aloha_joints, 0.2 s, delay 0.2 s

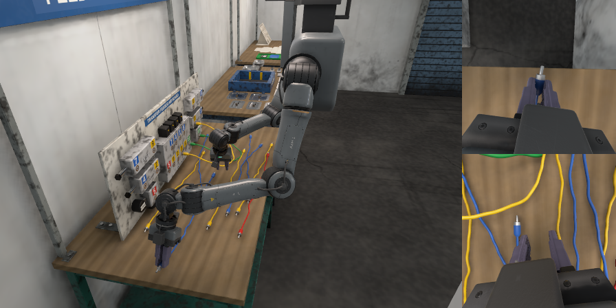R joints 18 -4 -56 82 -7 -112 142, 373 24 78, 5 -38 -93, -99 -13 0, 33. L joints 2 25 22 80 -14 -80 74, 427 619 68, 6 39 -92, 99 -15 0, 14. Torso joints 592. Base. Camera 37 1250 871, 20 -85 -49, -97 -22 -2
[0.042, 0.435, 0.376, 1.399, -0.251, -1.388, 1.283, 0.15, 0.315, -0.062, -0.969, 1.436, -0.121, -1.953, 2.482, 0.35, 0.592, 0.000, 0.000, 0.000]

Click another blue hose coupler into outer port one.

[0.042, 0.439, 0.388, 1.391, -0.254, -1.382, 1.275, 0.00, 0.321, -0.073, -0.977, 1.409, -0.117, -1.937, 2.487, 0.35, 0.592, 0.000, 0.000, 0.000]
